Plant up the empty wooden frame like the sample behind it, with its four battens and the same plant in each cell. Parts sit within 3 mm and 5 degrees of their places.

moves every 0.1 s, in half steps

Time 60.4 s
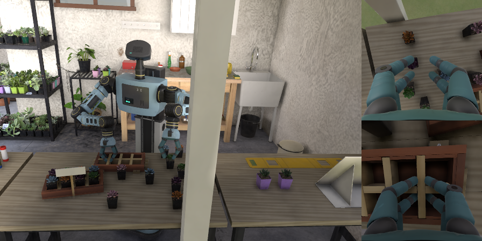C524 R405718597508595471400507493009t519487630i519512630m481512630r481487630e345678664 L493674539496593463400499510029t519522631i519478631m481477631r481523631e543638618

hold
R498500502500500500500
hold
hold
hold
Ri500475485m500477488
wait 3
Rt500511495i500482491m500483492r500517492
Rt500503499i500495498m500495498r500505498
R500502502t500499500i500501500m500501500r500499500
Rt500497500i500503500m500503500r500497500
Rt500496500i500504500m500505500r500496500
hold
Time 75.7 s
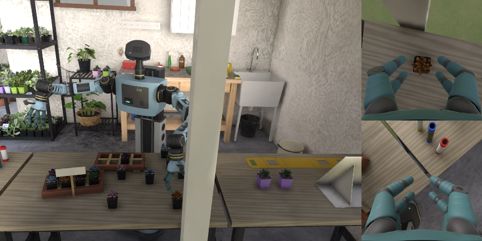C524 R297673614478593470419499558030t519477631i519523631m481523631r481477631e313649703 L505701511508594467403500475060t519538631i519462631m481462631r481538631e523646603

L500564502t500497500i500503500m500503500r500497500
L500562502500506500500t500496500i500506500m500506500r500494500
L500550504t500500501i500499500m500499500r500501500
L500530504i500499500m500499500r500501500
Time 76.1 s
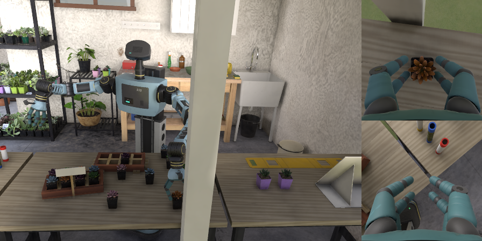C524 R297673614478593470419499558030t519477631i519523631m481523631r481477631e313649703 L505711511506594467402500481051t519534631i519467631m481467631r481533631e522650603

L500514504t500501500
hold
Lt500495500i500505500m500505500r500495500
Lt500495500
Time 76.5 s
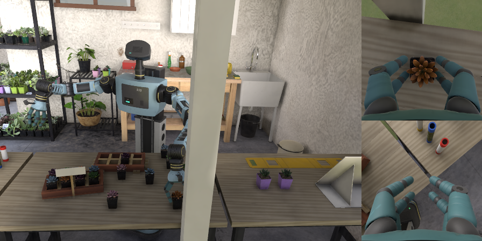C524 R297673614478593470419499558030t519477631i519523631m481523631r481477631e313649703 L505713511506594467402500482052t519534631i519466631m481466631r481534631e522650603

Lt500495500i500505500m500505500
Lt500495500i500505500m500505500r500495500
Lt500499500i500501500m500505500r500495500
Lt500499500i500502500m500502500r500499500
Lt500495499i500508499m500507499r500493499
Lt500491498i500514497m500513497r500488497
Lt500489497i500516496m500516496r500484496
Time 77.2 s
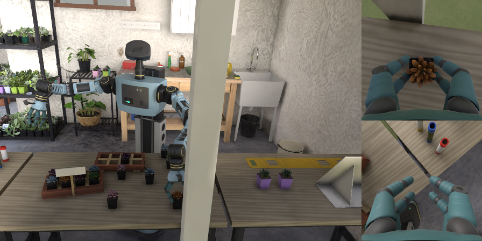C524 R297673614478593470419499558030t519477631i519523631m481523631r481477631e313649703 L505713511506594467402500481042t519529631i519470631m481471631r481529631e522650603

hold
hold
Lt500491498
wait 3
L500478504
L500456504
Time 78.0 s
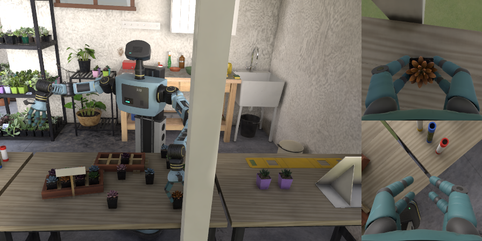C524 R297673614478593470419499558030t519477631i519523631m481523631r481477631e313649703 L505713511506594467402500482041t519528631i519471631m481471631r481529631e522650603

L500422502
L498396506
L487376519
L470374540
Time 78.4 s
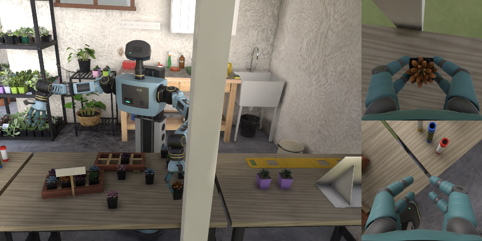C524 R297673614478593470419499558030t519477631i519523631m481523631r481477631e313649703 L504698512506594467402500482041t519528631i519471631m481471631r481529631e525645604

L446406571500502500500
L424446599
L409480618502504500500e544490531
L403496624502504502500
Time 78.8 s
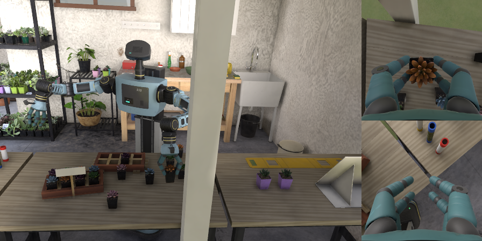C524 R297673614478593470419499558030t519477631i519523631m481523631r481477631e313649703 L495686524506594466402500482041t519528631i519471631m481471631r481529631e532641609

L401500626502504502500
L401502626502504502500
L401502626502506500500
L401502626
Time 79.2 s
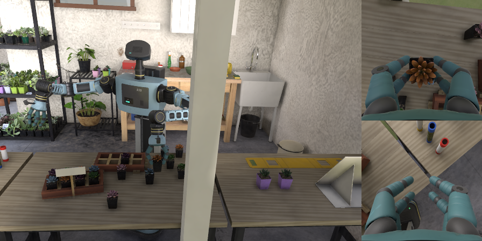C524 R297673614478593470419499558030t519477631i519523631m481523631r481477631e313649702 L478685544505594465401500485041t519528631i519471631m481471631r481529631e536641611

L399500626504506502500
L399500626504506502500
L401500626
L402502628502506500500e437506460
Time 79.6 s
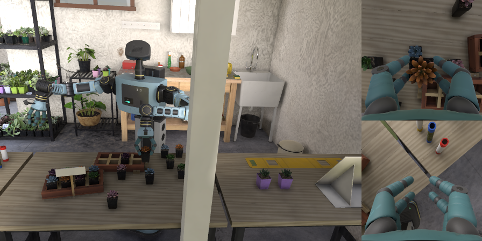C524 R297673614478593470419499558030t519477631i519523631m481523631r481477631e313649702 L461685565504594466401499488041t519528631i519471631m481471631r481529631e531642607

L402502628e423506455
L402502628502506500500
L401502626e391504454
Re500500498 L403508624502504502500e385478461
